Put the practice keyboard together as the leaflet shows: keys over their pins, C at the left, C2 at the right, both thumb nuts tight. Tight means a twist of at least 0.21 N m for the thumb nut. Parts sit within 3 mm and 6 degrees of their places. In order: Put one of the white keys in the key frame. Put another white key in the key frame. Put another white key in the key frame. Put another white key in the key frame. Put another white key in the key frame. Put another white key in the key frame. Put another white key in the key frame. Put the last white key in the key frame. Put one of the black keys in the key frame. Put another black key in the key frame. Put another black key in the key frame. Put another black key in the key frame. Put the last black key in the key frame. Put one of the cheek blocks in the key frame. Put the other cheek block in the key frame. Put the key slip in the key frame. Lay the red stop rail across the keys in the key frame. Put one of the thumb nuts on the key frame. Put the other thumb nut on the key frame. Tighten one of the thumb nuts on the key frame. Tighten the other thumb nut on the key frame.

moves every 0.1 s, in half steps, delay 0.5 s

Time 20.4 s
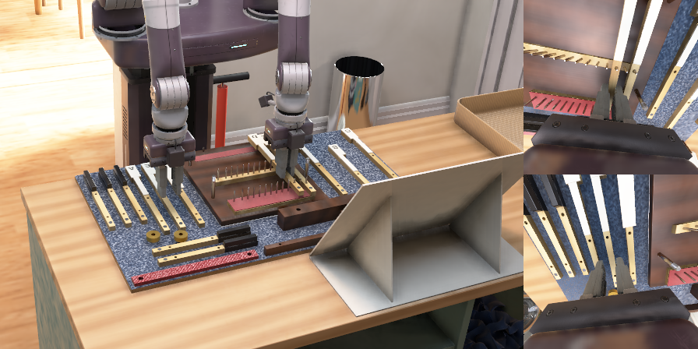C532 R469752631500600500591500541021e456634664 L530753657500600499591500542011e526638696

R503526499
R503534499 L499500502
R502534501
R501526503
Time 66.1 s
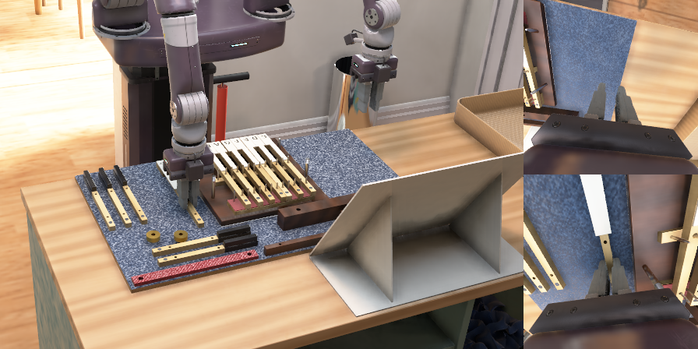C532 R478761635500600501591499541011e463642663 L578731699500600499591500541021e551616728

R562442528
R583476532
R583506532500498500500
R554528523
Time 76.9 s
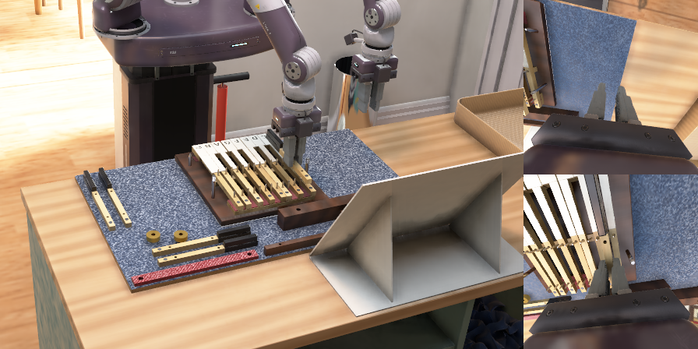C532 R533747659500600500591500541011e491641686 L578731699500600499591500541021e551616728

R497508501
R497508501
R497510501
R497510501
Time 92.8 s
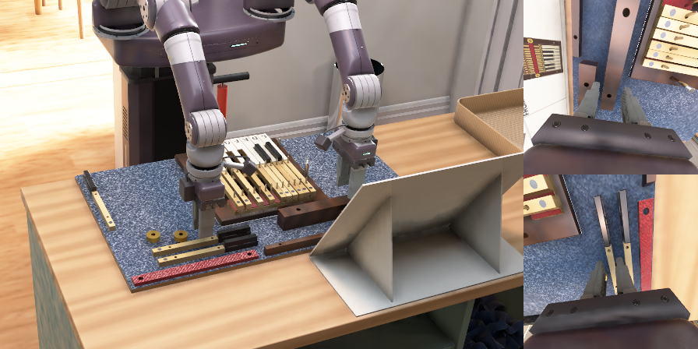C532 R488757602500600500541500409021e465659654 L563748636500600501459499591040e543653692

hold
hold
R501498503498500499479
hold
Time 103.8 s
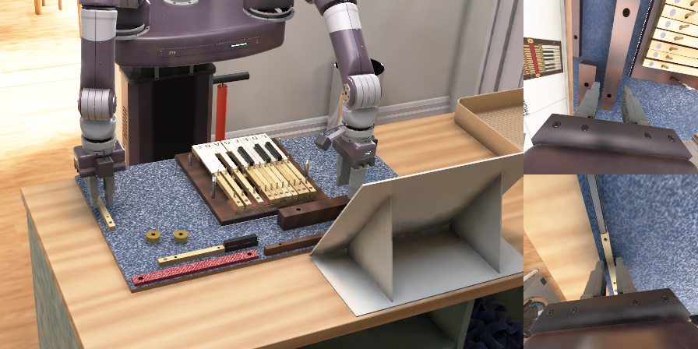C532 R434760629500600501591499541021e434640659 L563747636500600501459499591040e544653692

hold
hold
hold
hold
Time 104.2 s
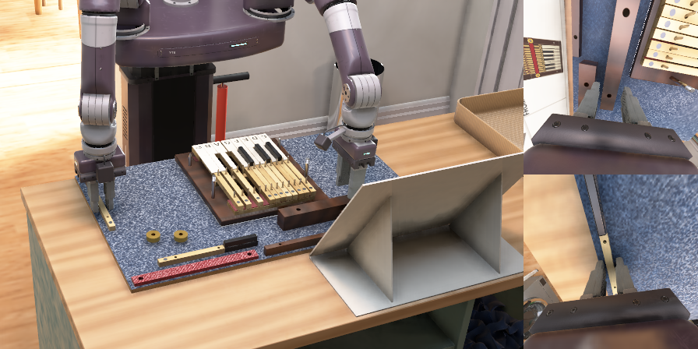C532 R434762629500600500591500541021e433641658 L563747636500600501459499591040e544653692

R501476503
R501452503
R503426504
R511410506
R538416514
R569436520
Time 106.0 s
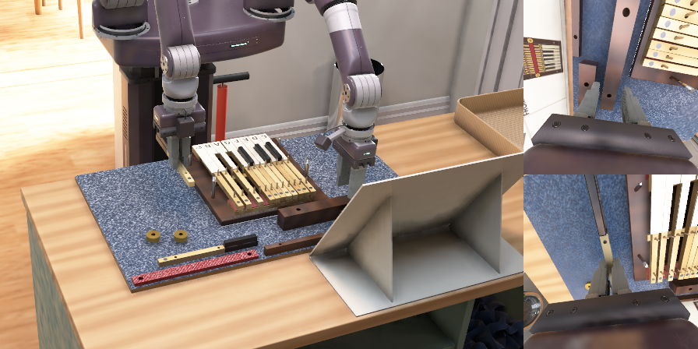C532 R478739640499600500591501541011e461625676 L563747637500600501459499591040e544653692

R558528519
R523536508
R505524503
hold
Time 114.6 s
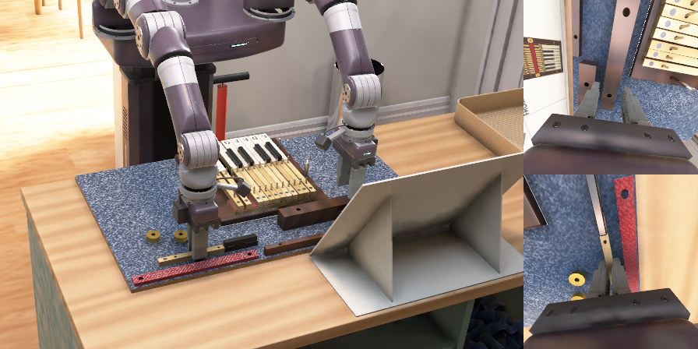C532 R486762592502600498541497409011e462672650 L563747636500600501459499591040e544653692

hold
R500496504
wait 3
R498476504
R499452506
R500424509
R501408519500498500500
R511414543500484500500
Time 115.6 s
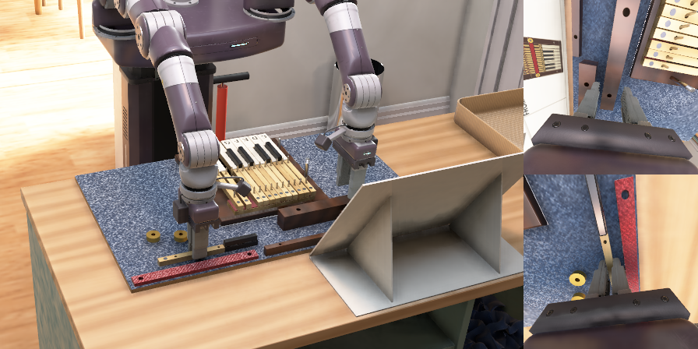C532 R486762592502600498541497409011e462671651 L563747636500600501459499591040e544653692

R520436568501468503500
R525466575503452504500
R526488574503438504500
R524498568503432504500
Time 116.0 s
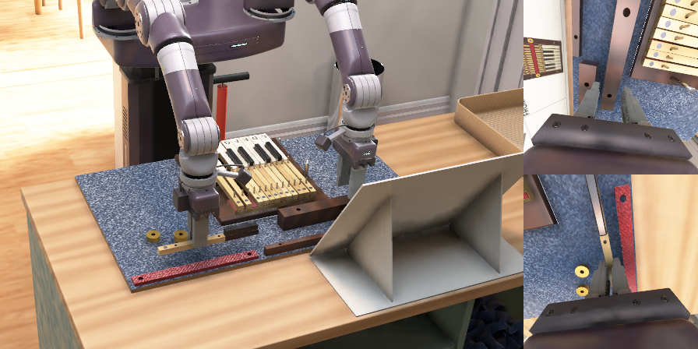C532 R486750593502600497541496409011e462657653 L563748636500600501459499591040e544653692

R521500564504432502500
R519500561504430502500
R520498559502430501500
R522498560502432501500
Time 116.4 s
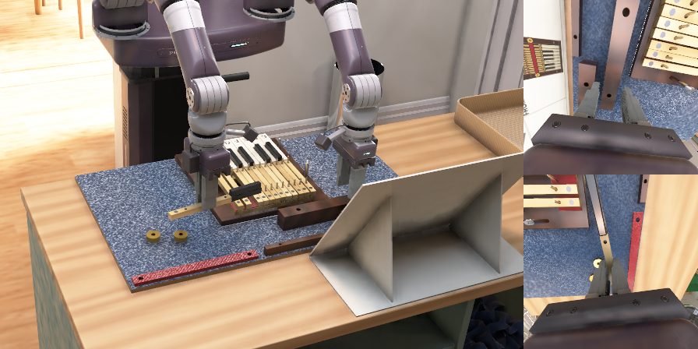C532 R491739606501600497565497424011e465642661 L563747637500600501459499591040e544653692

R521498562502432501500
R521498564502432501500
R523500570502436501500
R527506579502446501500
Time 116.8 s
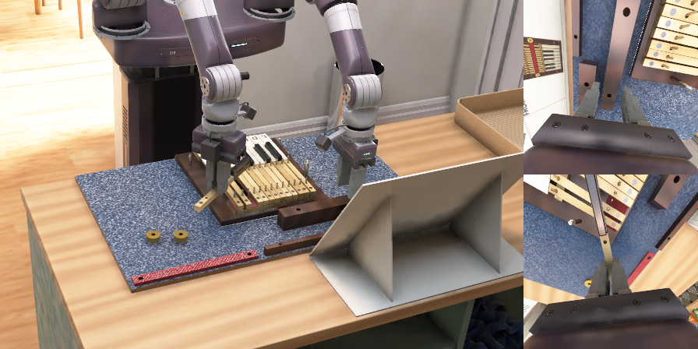C532 R495739619501600498594499467011e468636667 L563747636500600501459499591040e543653692

R526516581502460501500
R518528554502480501500
R507534524
R502524505
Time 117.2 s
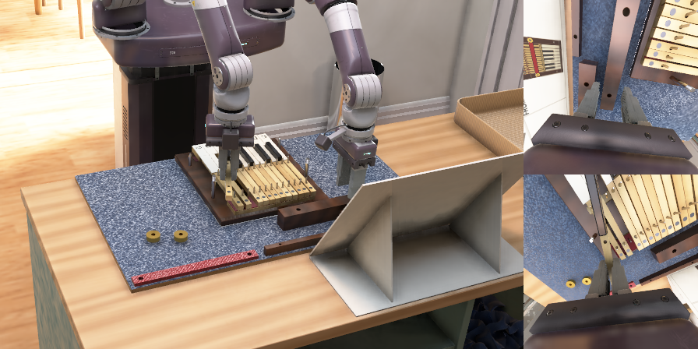C532 R500739633501600499598500518011e471632674 L563747637500600501459499591040e544653692

hold
hold
hold
hold
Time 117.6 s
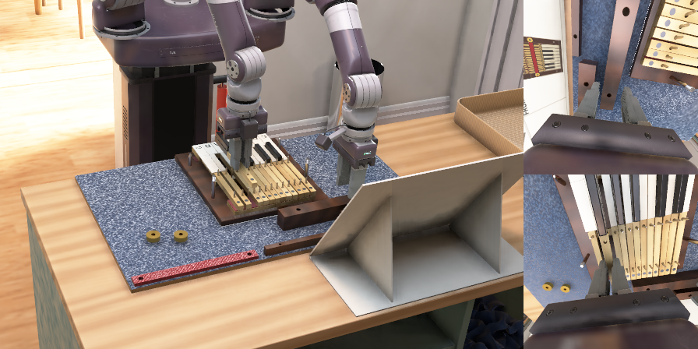C532 R505744646499600500591501541011e476633678 L563747637500600501459499591040e544653692

R499498502
hold
hold
hold
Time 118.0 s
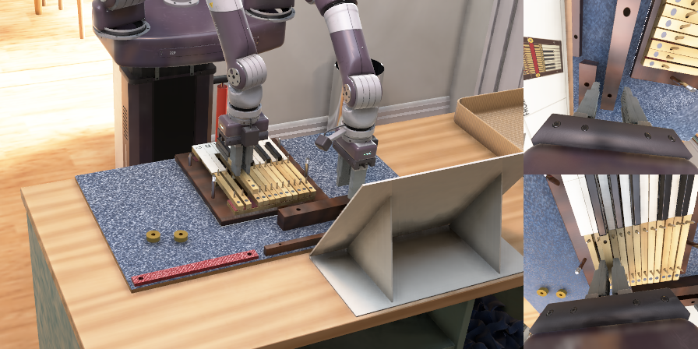C532 R505746646500600500591500541011e476634678 L563747636500600501459499591040e543653692

hold
hold
hold
R497500501
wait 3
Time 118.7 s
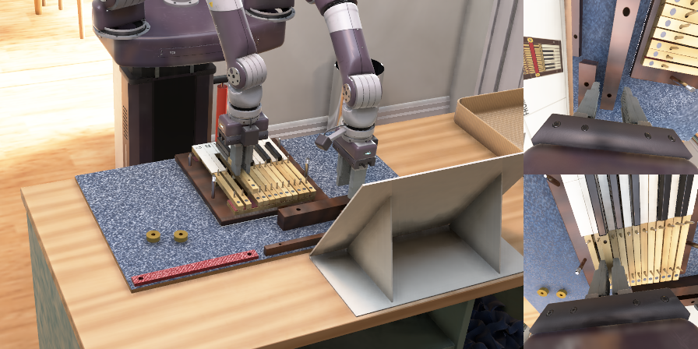C532 R505746646500600500591500540011e476634678 L563747637500600501459499591040e544653692

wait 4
R500498500498498499500
R500500500
R499504502
R497508501
R497510501
R499510502
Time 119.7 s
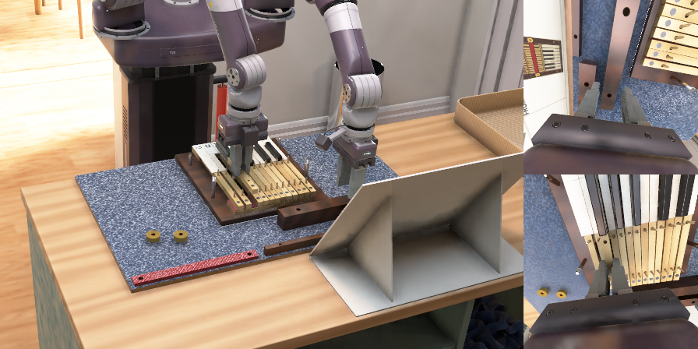C532 R505746646500600500591500541011e476634678 L563747637500600501459499591040e544653692

R499510502
R499510502
R499508502
R499508502
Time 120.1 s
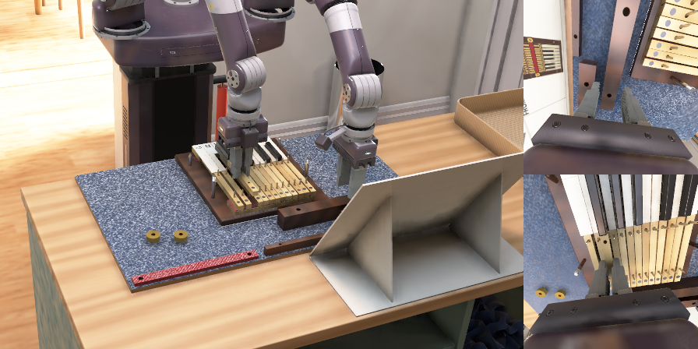C532 R505749646500600500591500541011e476635677 L563747637500600501459499591040e544653692

R499510502
R499510502
hold
R497500501
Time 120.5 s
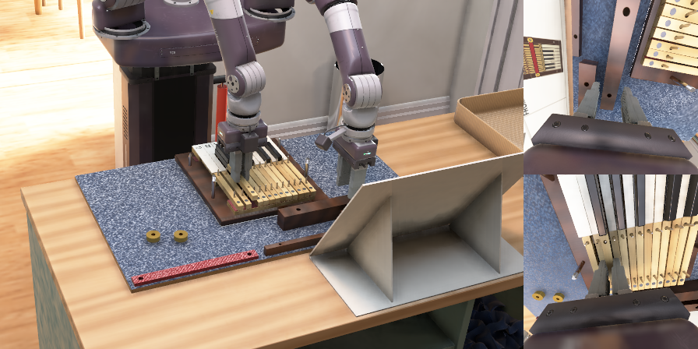C532 R505751646500600500591500541011e477637676 L563747637500600501459499591040e544653692

hold
hold
L498512504498500499500
L497524505
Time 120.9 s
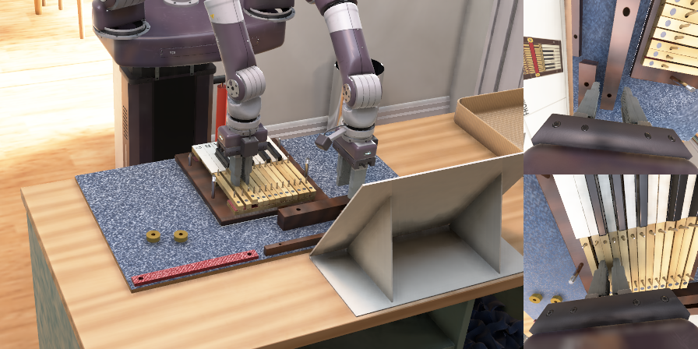C532 R505753646500600500591500541011e478638676 L563748637500600501459499591040e544653692

L498530504
L499528502
R499498502 L498522504
L498514504
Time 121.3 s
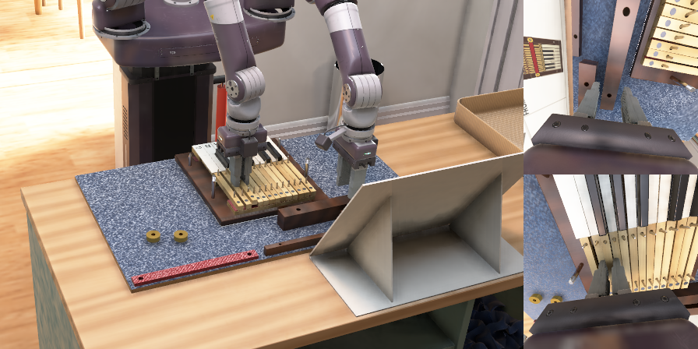C532 R505753646500600500591500541011e478638676 L563749637500600500459500591040e544654692

L498508504
hold
hold
R499498502500500500510 L499496502500500500460
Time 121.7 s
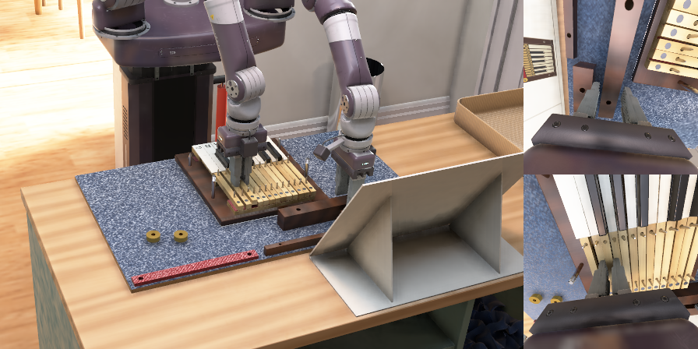C532 R505753646500600500591500541011e478638676 L563755637500600500459500591040e544658691

R499498502500500500507
hold
hold
hold
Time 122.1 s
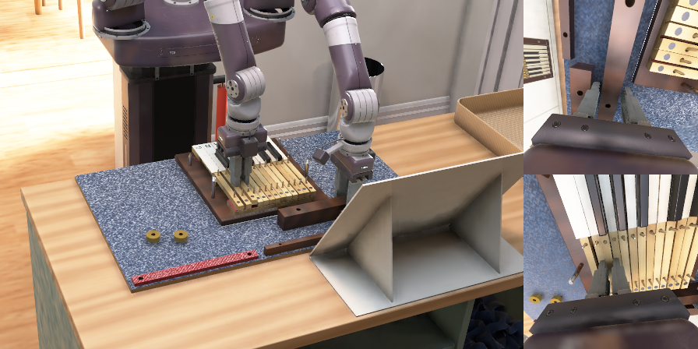C532 R505753646500600500591500541011e478638676 L563756637500600500459500591040e544659691

hold
R497480501
R496460498
R488444484 L497498501498500499500
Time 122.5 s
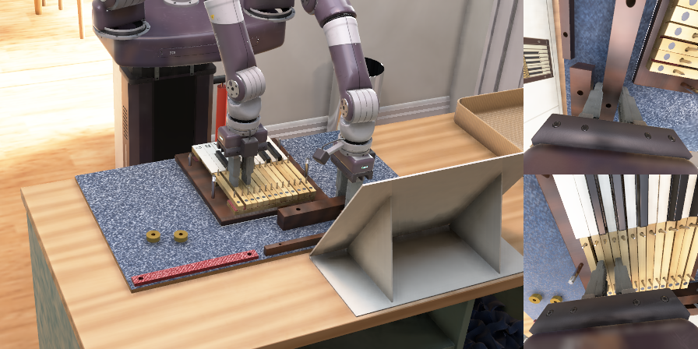C532 R505753646500600500591500541018e478638676 L563756637500600500459500591031e544659691

R479438463500496500500 L499494502
R465458439498478499500 L499478502
R457484421496458500503 L497458501
R458498422496444500500 L497432501
R463500431493436501503 L494412503
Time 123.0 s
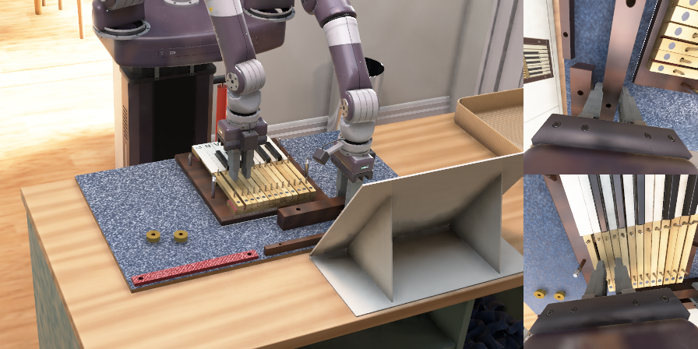C532 R504746644500600499591500541018e475633677 L563756637500600500459500591031e544659691

R465498439491434500500 L474410506502504501500
R467498443490434501500 L447422509502512501500
R467498443490434501500 L423450510502530501500
R468500441492434502504 L409480511502548501500
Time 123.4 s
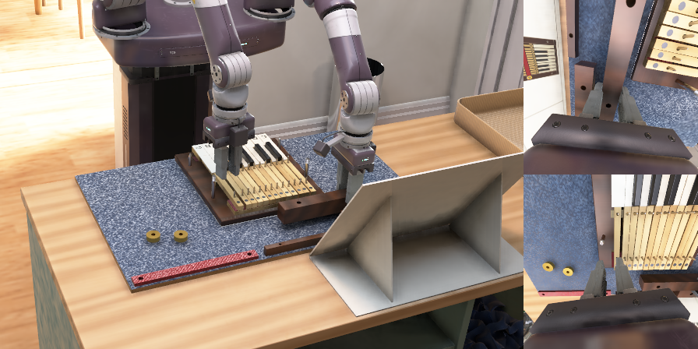C532 R496741629502600498576500565021e468633671 L563748637501600499459501591030e543652692

R468502441491434504500 L407494510501558503500
R469500440488436505500 L412498511501562503500
R467498436488436505500 L416498511499564502500
R464500432488438505503 L420498513499566502500
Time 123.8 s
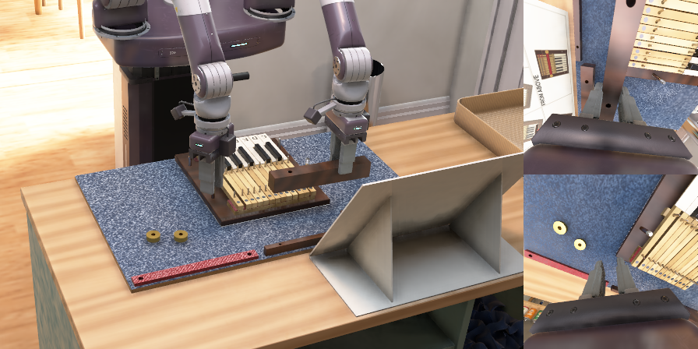C532 R489740616504600493536505593023e463636665 L553732638501600500469501595030e537639695

R460508423491448504500 L421498511501566503500
R460516416494462503500 L423498510502564501500
R467536423496482503500 L422498509501564503500
R479550436 L419498510501564503500
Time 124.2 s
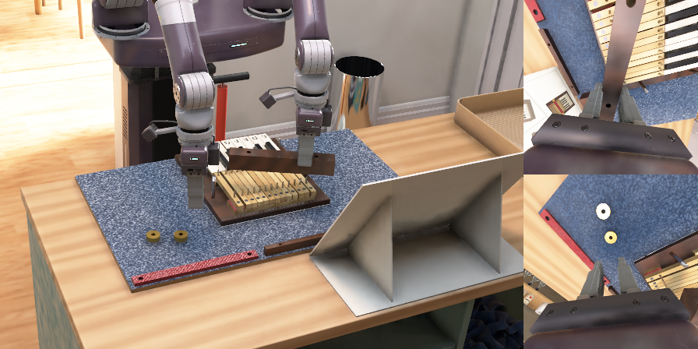C532 R482741602505599489487511599027e459640659 L534732640501600500515500599030e527634697

R492548461496500500500 L414500512501562503500
R502536483 L408500513501558503500
R505522496 L407500515499548502500
R504512500 L414502514499534502500
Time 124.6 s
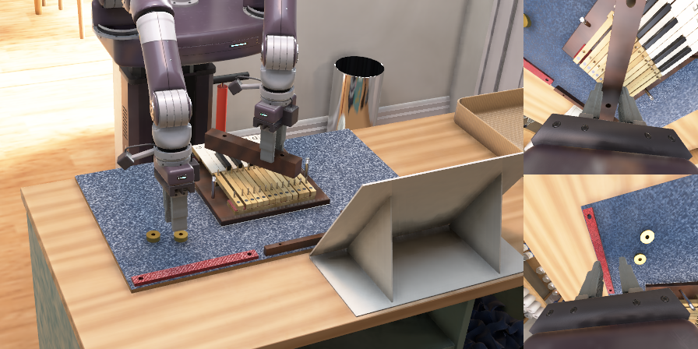C532 R474745585506599487460514590030e454654651 L517732642500600500560500580030e518633697

R504506502 L442514509501516503500
R501500503500500500500 L472522505
L492516502
R503498504 L500504504500500500500
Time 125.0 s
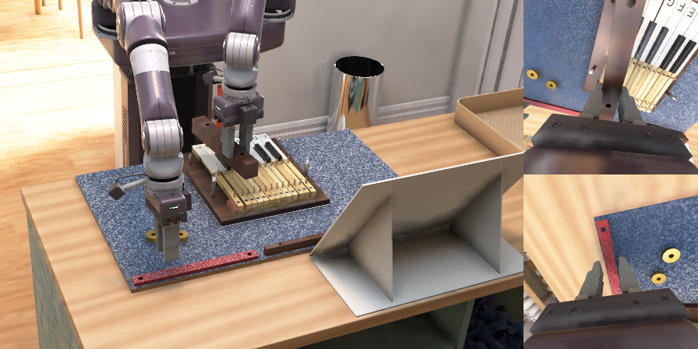C532 R473754579506599486459515590030e453667648 L495733644500600500589500545030e507633698

hold
hold
hold
hold
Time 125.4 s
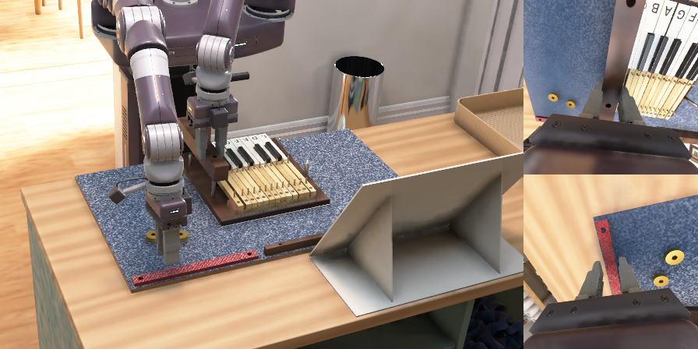C532 R473755578506599486459515590030e453668648 L489737645499600500591501542030e502636698

L502498501
hold
R502496505
hold
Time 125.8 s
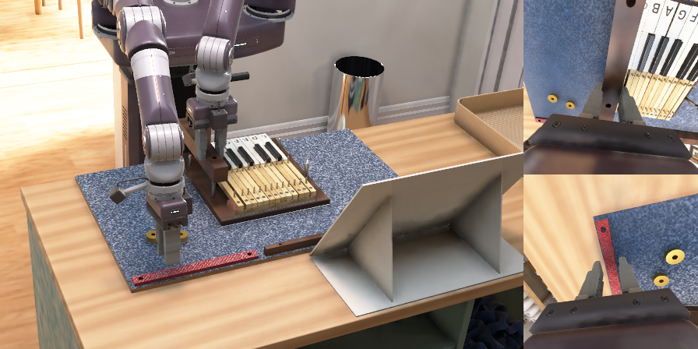C532 R474755579506599486459515590030e453668648 L489736645499600500591501541030e502636698

hold
hold
R501498503
hold
hold
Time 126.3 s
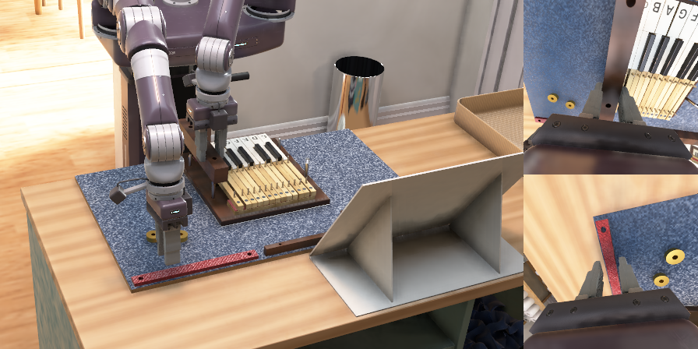C532 R474755579506599486459515590030e454668648 L489737645499600500591501541030e502636698

hold
hold
hold
L502500501
L502504501
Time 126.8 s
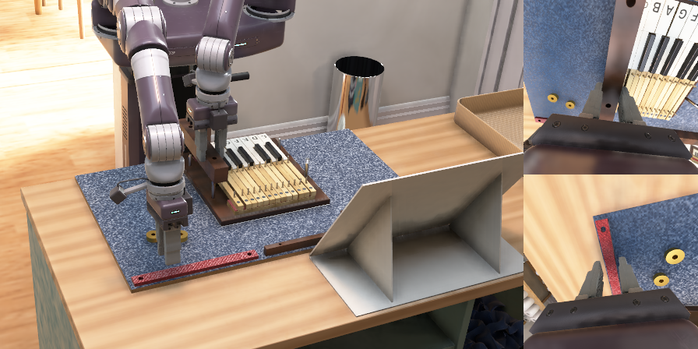C532 R474755579506599486459515590030e454668648 L489737645499600500591501541030e502636698

L503508504
L502508505
L500508504
L501510503
L501510503
L501508503
L501508503
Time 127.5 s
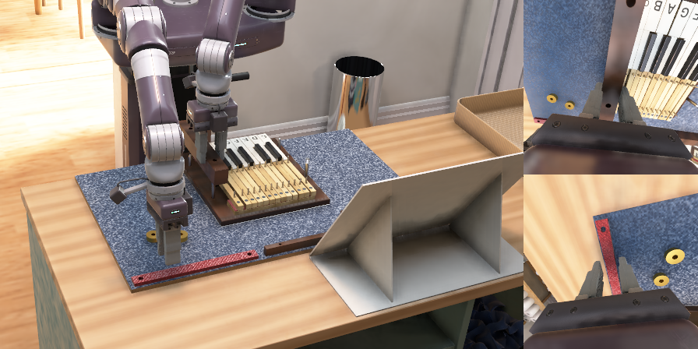C532 R474755579506599486459515590030e454668648 L489738644499600500591501541030e502637697

L501508503
L501508503
L501508503
L502510505
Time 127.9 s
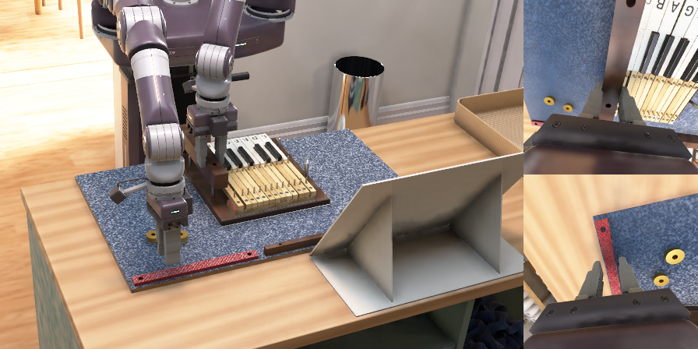C532 R474755579506599486459515590030e454668648 L489741644499600500591501541030e502639696

L502510505
L501508503
L501508503
L501508503
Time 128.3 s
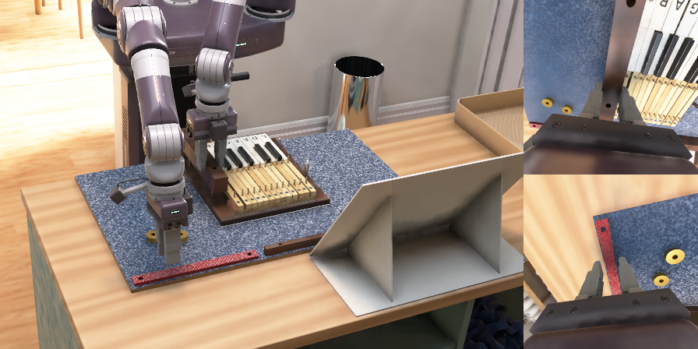C532 R474755579506599486459515590030e454668648 L489743644499600500591501541030e502640695

L501508503
L501508503
L501508503
L501508503
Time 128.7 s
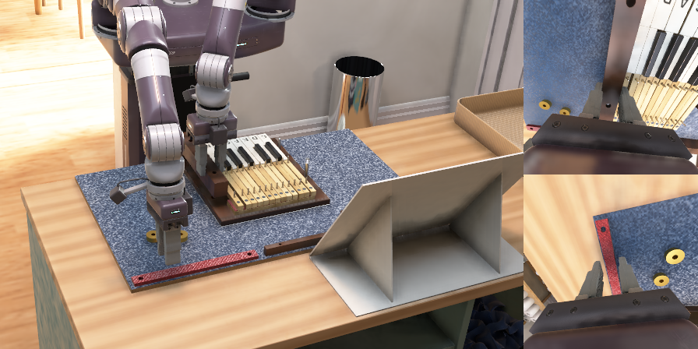C532 R474755579506599486459515590030e454668648 L489746644499600500591501541030e502642695

L501508503
L501508503
L500508504
L500508504
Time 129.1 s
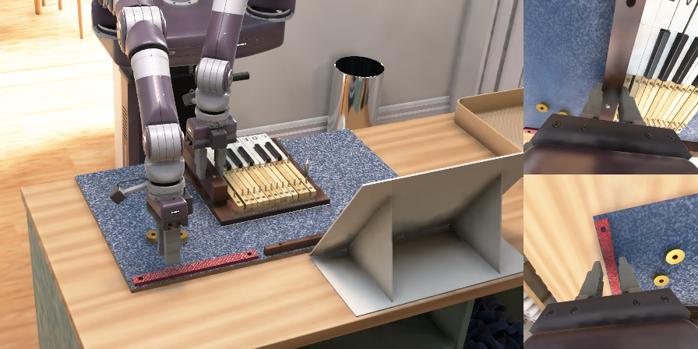C532 R474755579506599486459515590030e454668648 L489748644499600500591500541030e501644694

hold
hold
hold
hold
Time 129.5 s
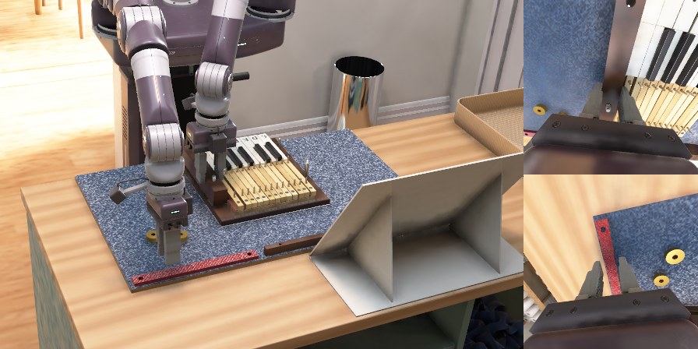C532 R474755579506599486459515590030e454668648 L489751644499600500591501541030e501646693

L503498504500500500510
L503498504500500500506
hold
hold
L501496503
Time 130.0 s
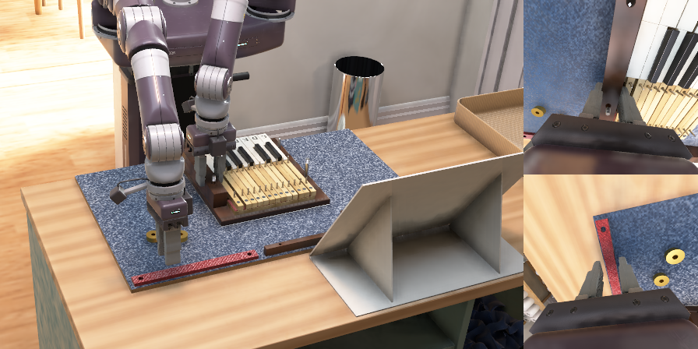C532 R474755579506599486459515590030e454668648 L489752644499600500591501541030e501646693

L501480503
L504460502
L516440500
L534432496500504500500
L566454493500518500500
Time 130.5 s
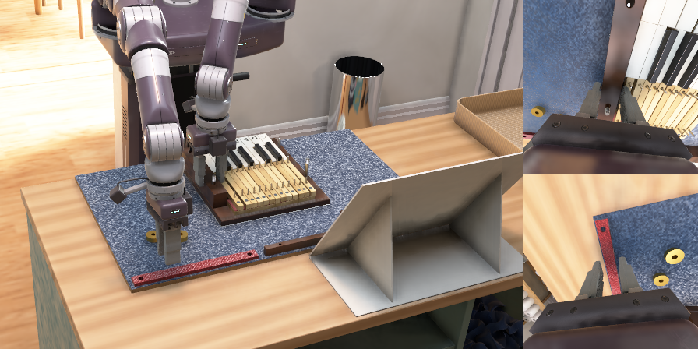C532 R474755579506599486459515590030e454668648 L489752645500600500591500541036e501646693

L592480487500532500500
L602496485498548499500
L599500486497560496500
L591502489497566496500
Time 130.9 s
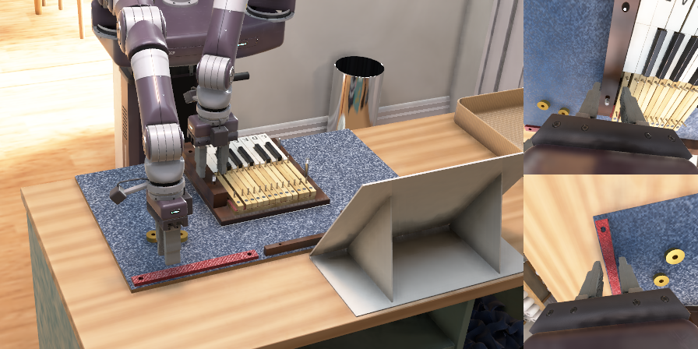C532 R474755579506599486459515590030e454668648 L492742644499600499591501541036e504638696

L585502490497566496503
L584500489496566495500
L582500488496566495500
L582500488496568495500
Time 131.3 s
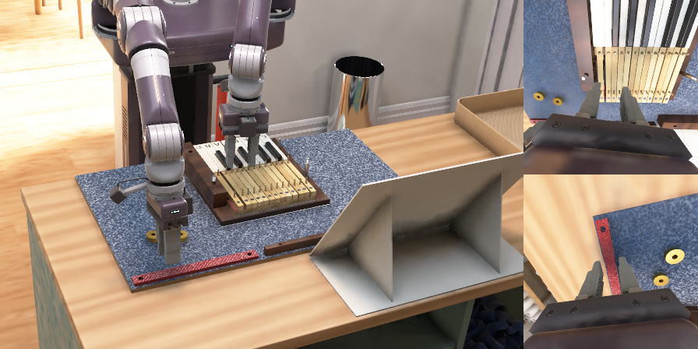C532 R474755579506599486459515590030e454668648 L511738641499600499599501514036e516637695

L584502489496568495500
L587502487498566495500
L593502485498564495500
L599502486497556494500
